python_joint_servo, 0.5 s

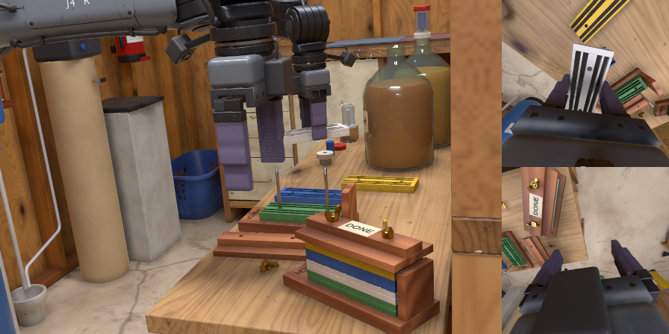R joints -26 15 -11 126 51 -101 -34, 262 -291 942, 0 0 -100, 0 -100 0, 94. L joints -39 11 -1 120 -39 -78 -100, 180 225 860, 0 0 -100, 56 -83 0, 55. Torso joints 678. Base. Camera 494 -854 1111, -38 89 -27, 93 36 -10
right.servo_j([-0.446, 0.270, -0.191, 2.191, 0.897, -1.770, -0.595])
right.gripper.move(0.094)
left.servo_j([-0.681, 0.184, -0.022, 2.098, -0.686, -1.362, -1.740])
left.gripper.move(0.055)
torso.move(0.678)
base.move(0.000, 0.000, 0.000)

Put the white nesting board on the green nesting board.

right.servo_j([-0.448, 0.269, -0.193, 2.191, 0.897, -1.769, -0.595])
left.servo_j([-0.441, 0.235, -0.323, 1.999, -0.849, -1.481, -1.906])
left.gripper.move(0.045)
